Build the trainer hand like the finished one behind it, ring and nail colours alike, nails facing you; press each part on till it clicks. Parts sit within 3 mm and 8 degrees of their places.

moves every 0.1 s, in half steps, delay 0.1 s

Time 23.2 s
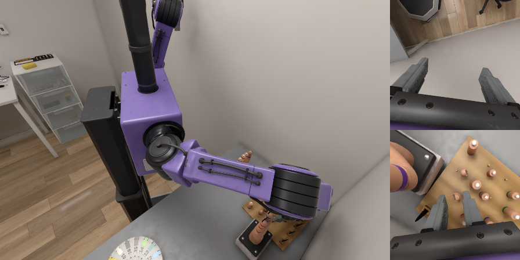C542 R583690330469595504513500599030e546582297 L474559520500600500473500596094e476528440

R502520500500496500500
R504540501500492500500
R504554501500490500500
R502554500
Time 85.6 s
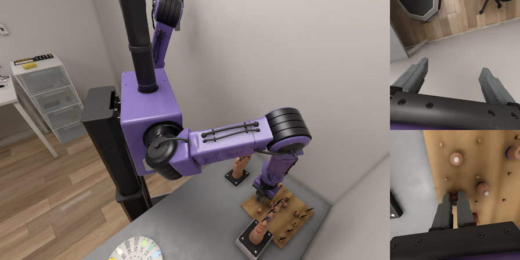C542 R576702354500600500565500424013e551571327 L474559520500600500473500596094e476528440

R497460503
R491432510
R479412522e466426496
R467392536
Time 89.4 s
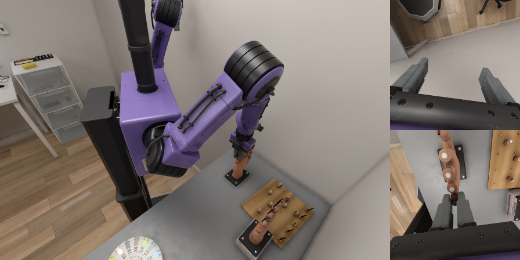C542 R549661383501600501565500424013e528539336 L473559520500600500473500596094e476528440

R497522493
R499514496
R500506498
R500500500
R500498500
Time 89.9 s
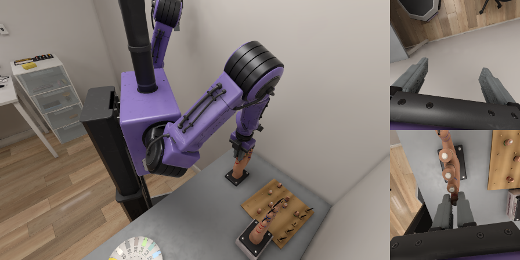C542 R550661383501600501565500424013e528540336 L474560520500600500473500596094e476528440

hold
hold
hold
R500498500500500500513
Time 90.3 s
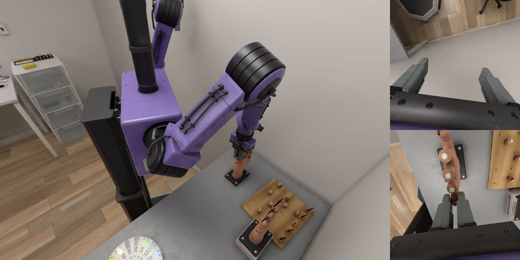C542 R550661383500600500565500424013e528540335 L474559520500600500473500596094e476529440

hold
hold
hold
R500496500
R500480500
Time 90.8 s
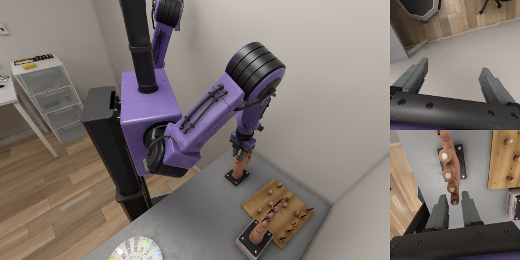C542 R550661383500600500565500424026e528540335 L474559520500600500473500596094e476528440

R502460498e480482481
R515440489
R535432473
R566456452
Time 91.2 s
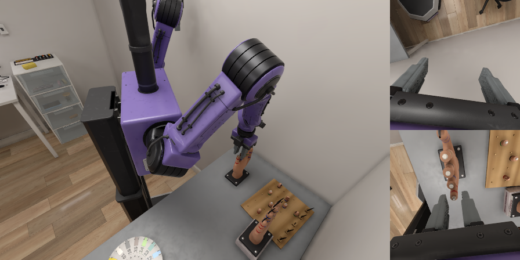C542 R551654382500600500565500424026e526538333 L474559520500600500473500596094e476528440

R596490432
R612530421
R620556417e556550470
R617574418e562560479
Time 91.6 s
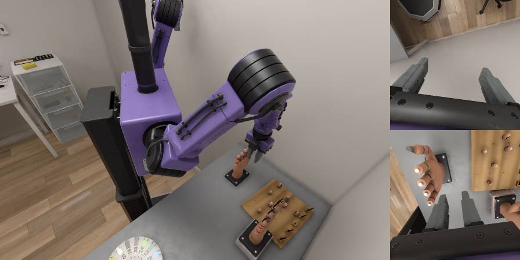C542 R565652372500600501565501424026e528539323 L474559520500600500473500596094e476528440

R613582419e563568484
R608588422
R606594424
R603602425
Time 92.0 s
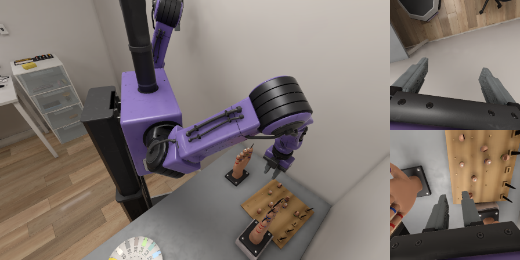C542 R582665360499600500565501424026e537549320 L474559520500600500473500596094e476528440

R598606428
R586604438
R571596449
R551580465
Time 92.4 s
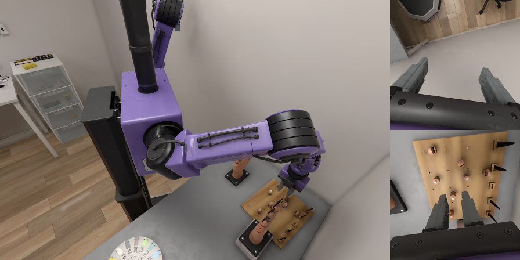C542 R597681349499600500565501424026e547565317 L474559520500600500473500596094e476528440

R534564479
R517542489
Re508516512
hold
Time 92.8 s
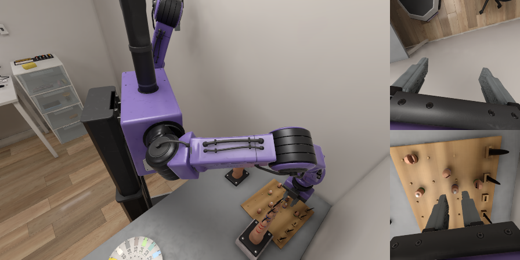C542 R603691345499600500565500424026e551576317 L474559520500600500473500596094e476528440

hold
hold
R500500502
R500512502
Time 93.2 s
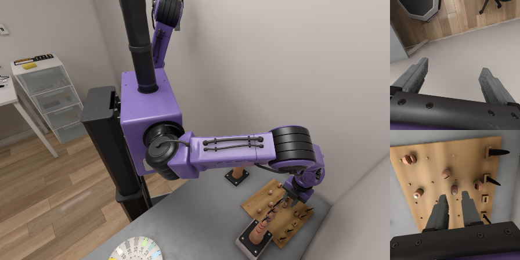C542 R603691345500600500565500424026e551576318 L474559520500600500473500596094e476528440

R502530502
R502548502
R502554502
R500550502
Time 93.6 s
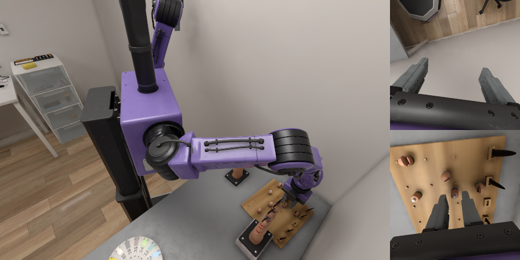C542 R603696345500600500565500424026e552578319 L474559520500600500473500596094e476528440

R500536500
R500522500
hold
hold
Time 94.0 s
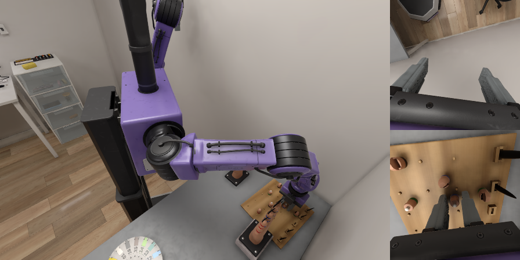C542 R603701345500600500565500424026e553584320 L474559520500600500473500596094e476528440

hold
R500500500500500500474
hold
hold
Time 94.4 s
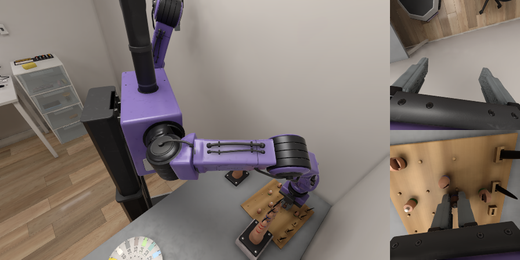C542 R603702346500600500565500424015e553584320 L474559520500600500473500596094e476528440

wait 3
R498480502
R495458505
R482430516
R463414528
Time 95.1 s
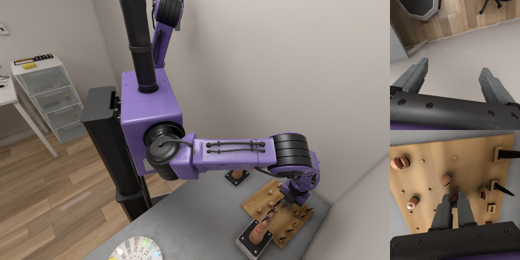C542 R603698346500600500565500424015e553582319 L474559520500600500473500596094e476528440

R442400546
R425392561e461392518
R414390573
R406392577
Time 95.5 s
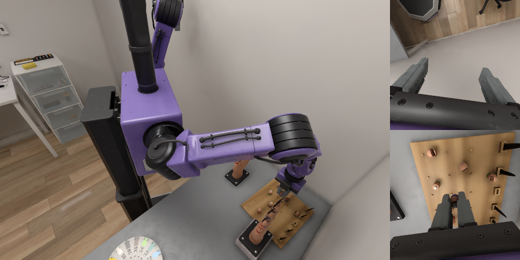C542 R594683353501600500565500424015e549568319 L474559520500600500473500596094e476528440

R402396578
R400398580
R397402581
R396404585e434422530
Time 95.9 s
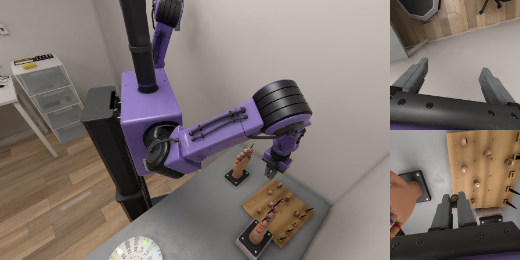C542 R579667365501600500565500424015e540552323 L474559520500600500473500596094e476528440

R396408585
R399414584
R407426575
R419444566
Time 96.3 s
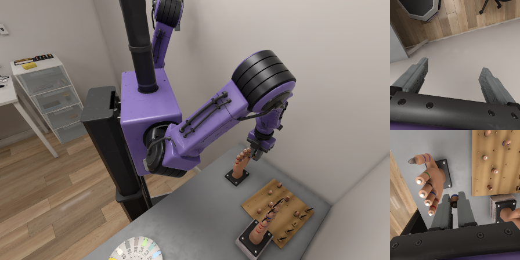C542 R564652378501600500565499424015e530541327 L474559520500600500473500596094e476528440

R442470546
R464494531
R482506516
hold
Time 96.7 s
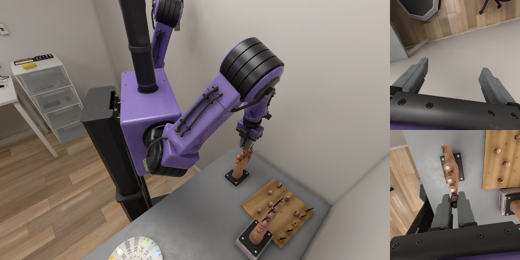C542 R554647386500600500565500424015e525537330 L474559520500600500473500596094e476528440

hold
hold
hold
R502516502
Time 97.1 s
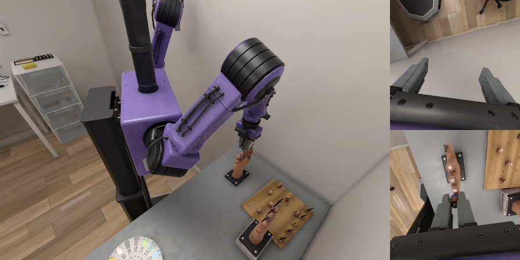C542 R554648386500600500565500424015e525537331 L474559520500600500473500596094e476528440

R503530503
R503540503
R502536502e511510523
R500528500
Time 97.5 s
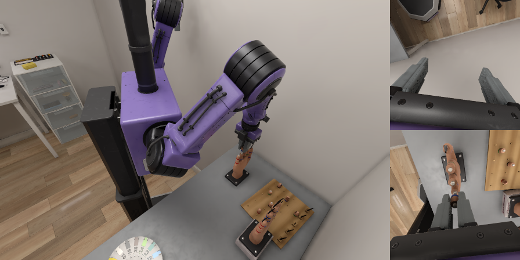C542 R554652387500600500565500424015e527538333 L474559520500600500473500596094e476528440

R498522500
R498518498
R500516498
R500512498
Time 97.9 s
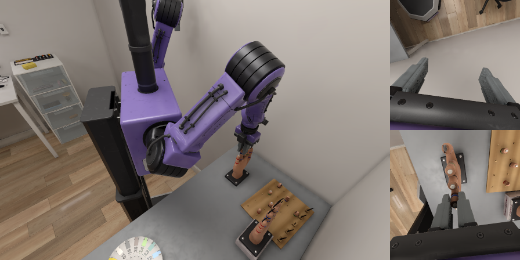C542 R554656387500600500565500424015e528539336 L474559520500600500473500596094e476528440

R500510500
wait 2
R498510498
R497518495
R497522495
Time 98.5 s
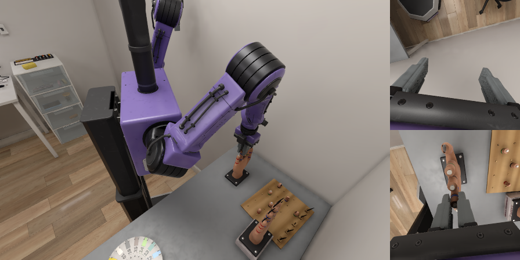C542 R554657387500600500565500424015e528540336 L474559520500600500473500596094e476528440

R497524493
hold
hold
R497514495
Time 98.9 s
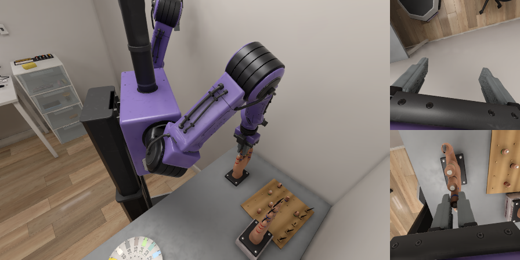C542 R554657387501600501565500424015e529540336 L474559520500600500473500596094e476528440

R498506498
R500500500
R500498500
hold
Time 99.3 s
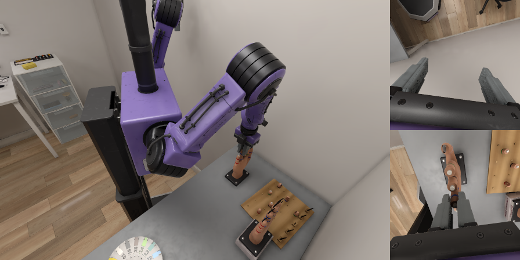C542 R554657387500600500565500424015e529540336 L474559520500600500473500596094e476528440

hold
hold
R500496500
hold
hold
R500500500
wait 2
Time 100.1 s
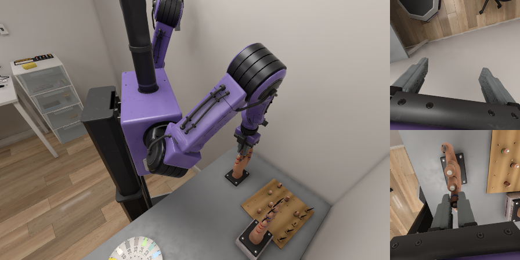C542 R554657387500600500565500424015e529540336 L474559520500600500473500596094e476528440

hold
R500500500500500500512
hold
hold
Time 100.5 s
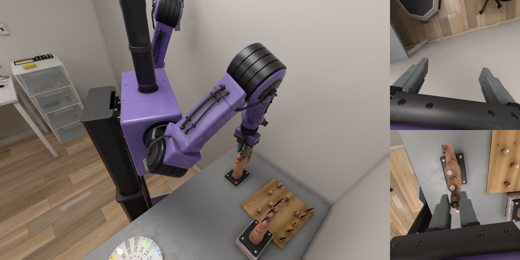C542 R554657387500600500565500424027e529540336 L474559520500600500473500596094e476528440

hold
R498498500
R498480500
R500458498
R511434488
R523424470
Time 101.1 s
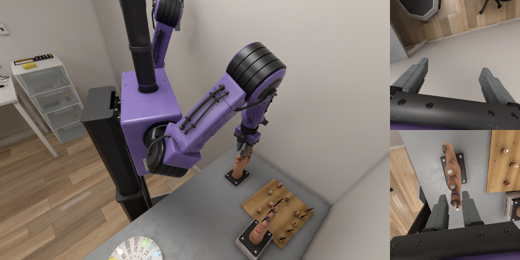C542 R554655387500600500565500424027e528539335 L474559520500600500473500596094e476528440

R547452439e487488440
R570500411e509508443
R586552392
R591586389
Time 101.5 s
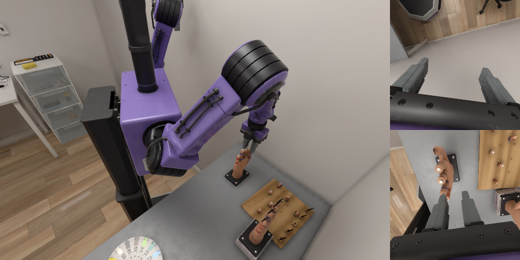C542 R560646380500600500565500424027e525537326 L474559520500600500473500596094e476528440

R587606391
R583614396
R576622400e564578480
R572628408
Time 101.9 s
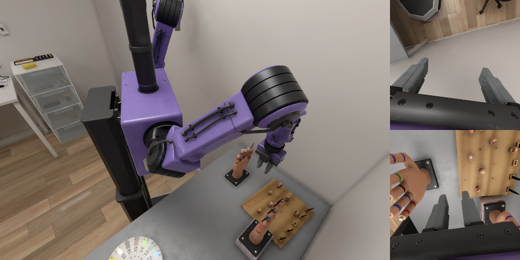C542 R574660363499600500565501424027e534546319 L474559520500600500473500596094e476528440

R561628420
R552620434
R535604457
R520584474
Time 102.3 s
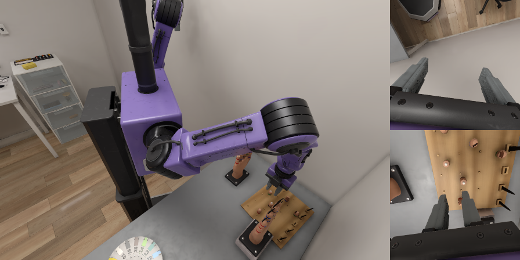C542 R584680350499600500565501424027e544559316 L474559520500600500473500596094e476528440

R506556491
hold
hold
R500502500
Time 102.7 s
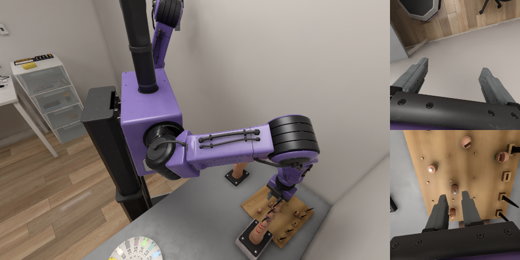C542 R586691346499600500565500424027e548568316 L474559520500600500473500596094e476528440

hold
hold
R502520500
R502540502
R502554502e518538520
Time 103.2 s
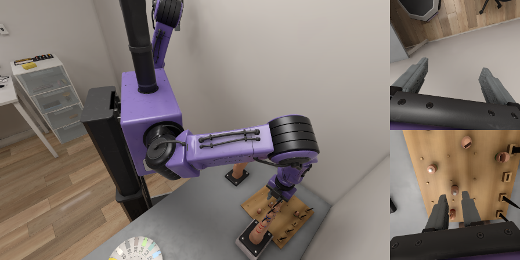C542 R587691346500600500565500424027e548568317 L474559520500600500473500596094e476528440

R502554502
R502542500
R500530500
hold
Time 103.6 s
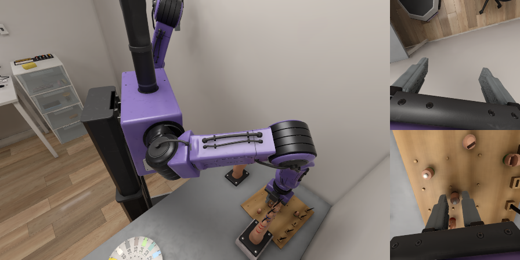C542 R587700347500600500565500424027e551574319 L474559520500600500473500596094e476528440

hold
hold
R500500500500500500473
hold
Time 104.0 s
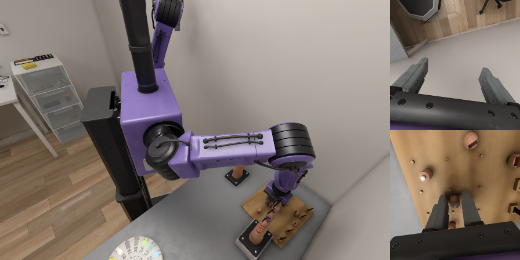C542 R587702347500600500565500424027e551575320 L474559520500600500473500596094e476528440

hold
hold
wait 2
R500482500
R497460503
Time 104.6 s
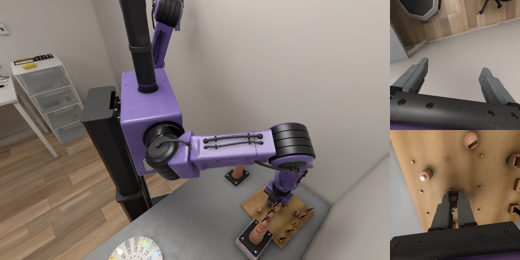C542 R587702347500600500565500424015e551575320 L474559520500600500473500596094e476528440

R491432514
R481412529
R468396548
R459386562e457408519
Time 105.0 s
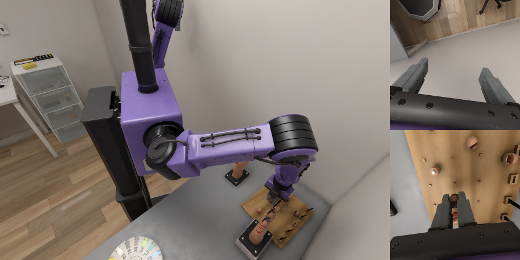C542 R585691349500600500565500424015e549569319 L474559520500600500473500596094e476528440

R451382573
R447380580
R444384584
R444386586
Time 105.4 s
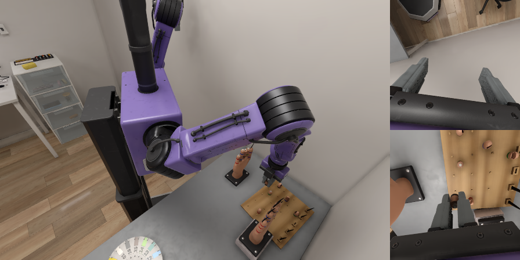C542 R578673360500600500565500424015e542555322 L474559520500600500473500596094e476528440

R441390589500500500500
R440392591e444440528
R437398594e445446533
R439406595e451456534
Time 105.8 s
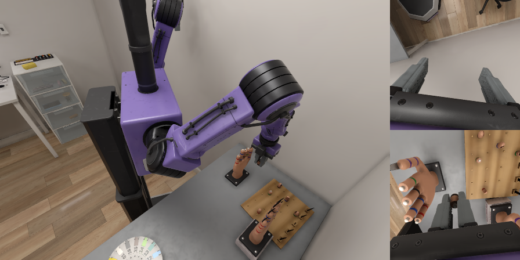C542 R569656374501600500565499424015e533544325 L474559520500600500473500596094e476528440

R443426589e461470534
R450452577e474482535
R465484554
R479510530
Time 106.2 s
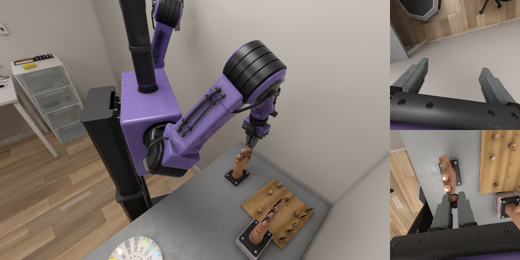C542 R560644388501600500565499424015e526538331 L474559520500600500473500596094e476528440

R491516512
hold
R500506500
hold
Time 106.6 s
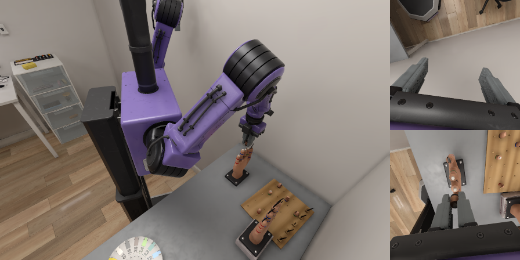C542 R558646390500600500565500424015e526538334 L474559520500600500473500596094e476529440

hold
hold
R502516500
R504530501
R502540500
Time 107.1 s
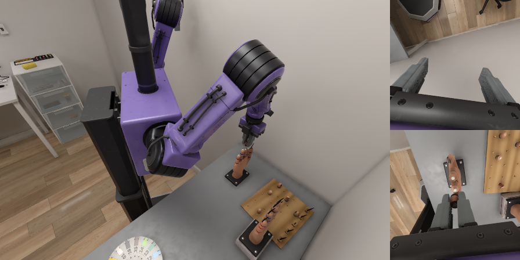C542 R558647390500600500565500424015e527538334 L474559520500600500473500596094e476528440

R502536500
R500530500
R500522500
R498520500
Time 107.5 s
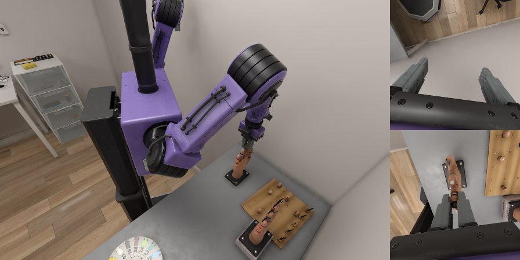C542 R559652390500600500565500424015e529541336 L474559520500600500473500596094e476529440

R500516500
R500512500
hold
hold
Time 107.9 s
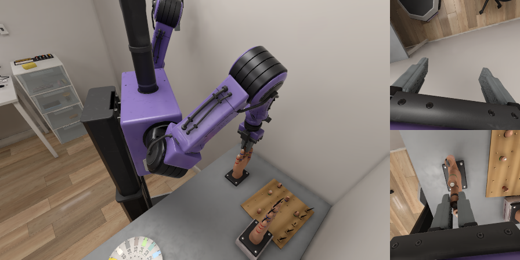C542 R559655390500600500565500424015e530542337 L474559520500600500473500596094e476528440

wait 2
R498510498
R497518495
R497522495
R497524493
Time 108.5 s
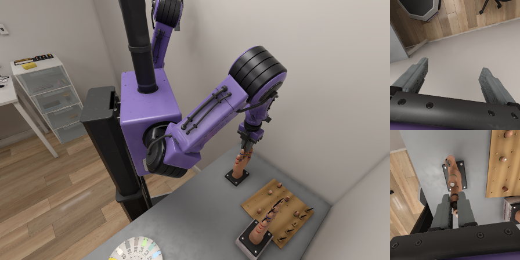C542 R559655390501600500565500424015e530542337 L474559520500600500473500596094e476528440

hold
R497522495
R498514498
R500506500
R500500500
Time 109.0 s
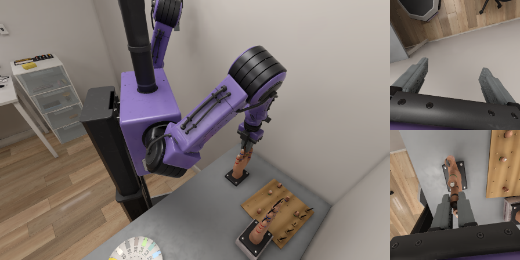C542 R559655390501600501565500424015e531542337 L474559520500600500473500596094e476528440

R500498500
R500496500
hold
hold
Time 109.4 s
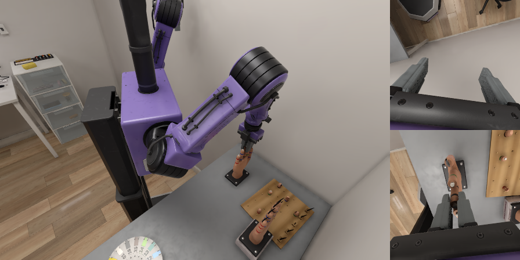C542 R559655390500600500565500424015e531542337 L474559520500600500473500596094e476529440

hold
R500500500
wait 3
R500500500500500500513
hold
hold
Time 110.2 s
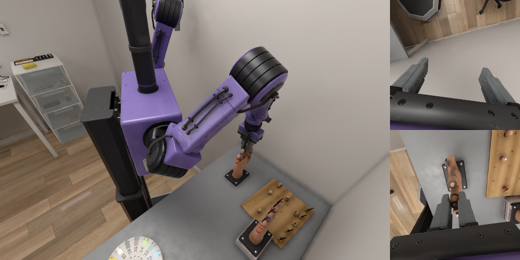C542 R559655391500600500565500424028e531542337 L474559520500600500473500596094e476528440

hold
R498492500
R500472500
R505446497
R515422487
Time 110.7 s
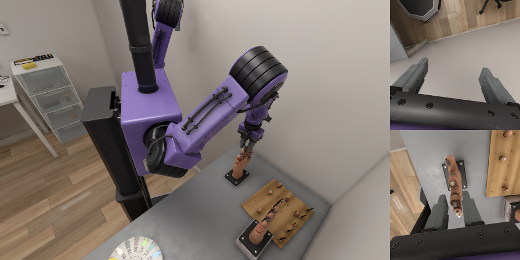C542 R559653391500600500565500424028e530542336 L474559520500600500473500596094e476529440

R533426471
R562468444e500500453
R583522423e527524461
R596572413e549546472
